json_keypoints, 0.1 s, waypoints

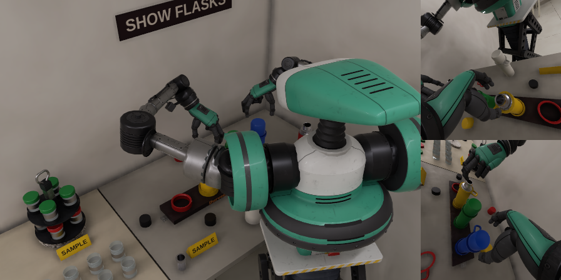R 541 35 272, 0 0 -100, 16 99 0, 77, tips 15 1 124, 24 92 126, 6 93 125, -10 40 66, -22 39 59. L 420 251 257, -4 2 -100, 48 88 0, 57, tips 15 -11 125, 24 -82 126, 6 -82 125, -10 -40 62, -22 -40 56. Base. Camera -723 358 1116, 80 -8 -60, -13 -99 -3
{"right": {"points": [540.4, 34.9, 392.2, 533.2, -12.7, 272.1, 548.4, 82.9, 272.3], "thumb": [15.0, 0.7, 124.2], "index": [24.2, 92.3, 125.6], "middle": [6.0, 92.7, 125.2], "ring": [-9.9, 40.0, 66.0], "little": [-21.6, 39.4, 59.3]}, "left": {"points": [424.2, 249.1, 376.5, 438.1, 285.1, 256.6, 401.3, 217.7, 256.7], "thumb": [15.2, -10.6, 124.7], "index": [24.0, -82.3, 125.6], "middle": [6.3, -82.4, 125.4], "ring": [-9.9, -40.2, 61.8], "little": [-21.9, -40.1, 56.2]}, "base": [0.0, 0.0, 0.000]}

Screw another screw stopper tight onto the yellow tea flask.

{"right": {"points": [540.5, 34.8, 392.0, 533.4, -12.9, 271.9, 548.5, 82.7, 272.1], "thumb": [14.7, 1.4, 124.2], "index": [24.2, 92.7, 125.5], "middle": [5.9, 92.5, 125.2], "ring": [-9.9, 40.0, 65.9], "little": [-21.0, 39.7, 58.6]}, "left": {"points": [425.0, 250.1, 376.4, 438.3, 285.5, 256.2, 401.3, 217.8, 256.9], "thumb": [15.3, -9.7, 124.6], "index": [24.0, -82.1, 125.7], "middle": [6.3, -82.6, 125.4], "ring": [-9.9, -40.2, 64.2], "little": [-21.3, -39.8, 58.0]}, "base": [-0.7, -0.2, 0.000]}
